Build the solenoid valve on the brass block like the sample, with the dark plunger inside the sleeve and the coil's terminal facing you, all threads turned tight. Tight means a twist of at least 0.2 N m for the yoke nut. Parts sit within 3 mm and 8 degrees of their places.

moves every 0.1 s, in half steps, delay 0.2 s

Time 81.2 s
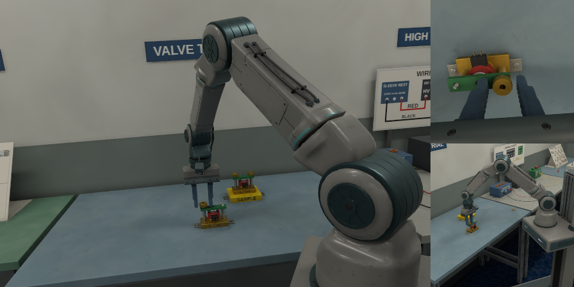C514 R482608466499600498401499487035e507490406

R502500499501378502500
R500500500500378500500
R500500500500380500500
R500502500499380503500
R500500500499380503500
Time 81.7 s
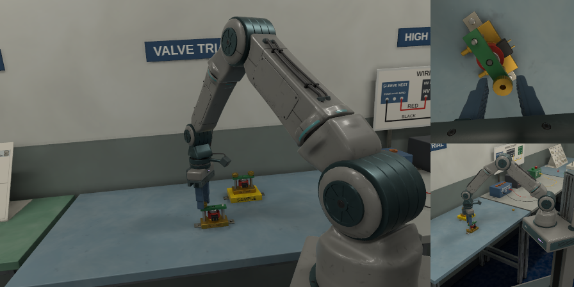C514 R482607466500600499477499403035e517489412

R500500500501380502500
R499500498501380502500
R499500498501380502500
R501500502501380502500
R500502500500380500500
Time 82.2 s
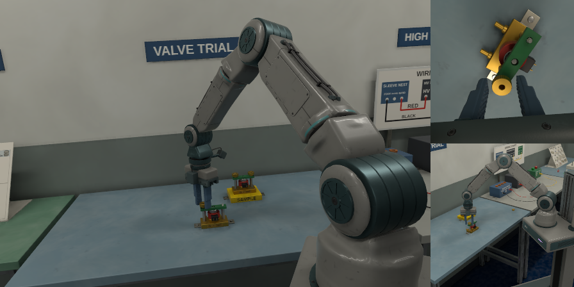C514 R482607465499600498576499435035e527490418

R500500500500380500500
R500500500501378502500
R500500500499378503500
R499502498499388503500
R500502500501428502500
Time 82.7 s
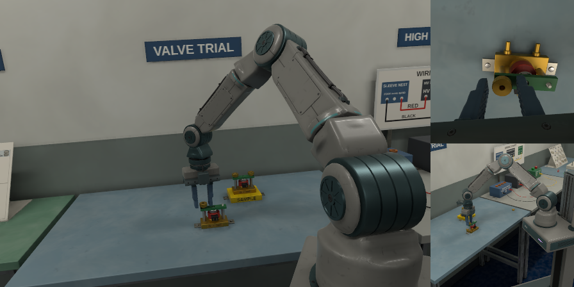C514 R482607466500600499592501539035e536494424

hold
R499498498500496500500
hold
R498500501500508500465
R500500500500550500500
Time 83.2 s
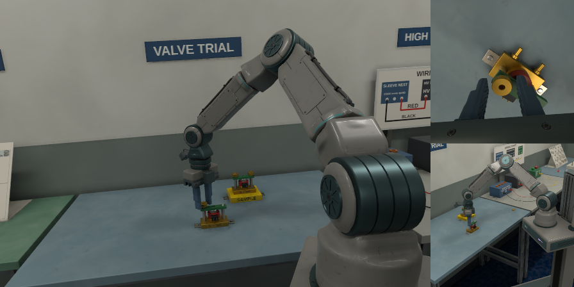C514 R482607465500600499567501574035e541497427

R500500500500594500500
R500500500500616500500
R500500500499620498500
R500500500499622498500
R500500500499622498500
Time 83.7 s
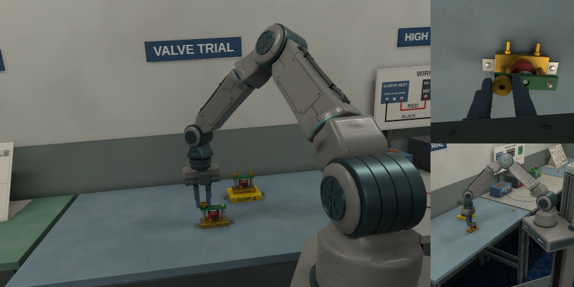C514 R481608465499600499599501516024e536494424

R501500502499620498500
R501500502499620498500
R501498502501620497500
R500498500499620498500
R500498500499620498500
